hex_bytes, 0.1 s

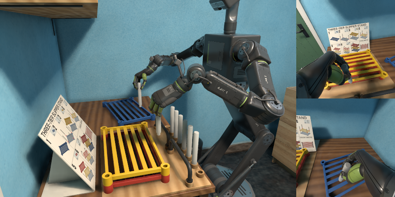R -66 388 1302, -13 86 -49, -97 1 26, 13, tips 16 31 124, 21 56 125, 4 61 126, -13 54 121, -27 55 110. L 34 333 806, -18 87 46, 92 -1 38, 13, tips 16 -30 124, 21 -57 125, 4 -60 126, -12 -52 122, -28 -54 109. Base. Camera 591, -1 34 94, 100 2 0

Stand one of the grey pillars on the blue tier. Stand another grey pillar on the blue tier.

7A091B7C57907F58BEFFF8008008008008008008008008008008008008008008009017C289A7D47ED84BFFF7F381B800800800800800800800800800800800800800800800800
